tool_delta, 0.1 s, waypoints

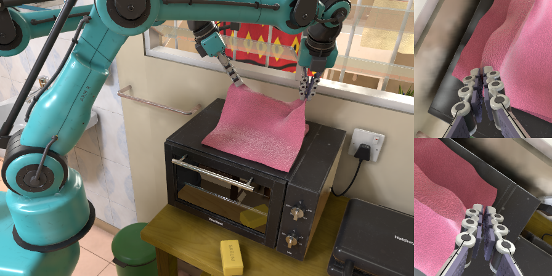R 274 391 846, 5 94 34, 99 0 -14, 3. L 93 391 936, 55 83 5, 8 0 -100, 3. Camera 784, 1 54 84, 100 -1 0

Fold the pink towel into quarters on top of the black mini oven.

R458476428511498468503 L501557436494494509498
